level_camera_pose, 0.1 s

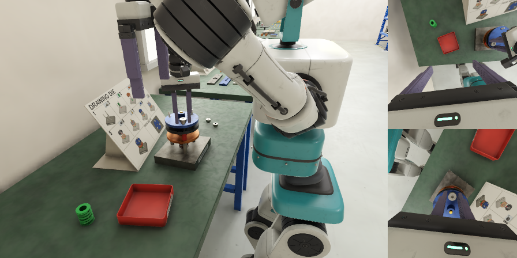R -56 372 783, 0 100 0, -99 0 -11, 33. L -103 159 538, 0 100 0, 29 0 96, 128. Base. Camera 1394, -2 47 88, 100 5 0
R486593446500600500401500489033 L474540385500600500529500596128 B500500500

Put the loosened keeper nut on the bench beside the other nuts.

R486593446500600500400500490000
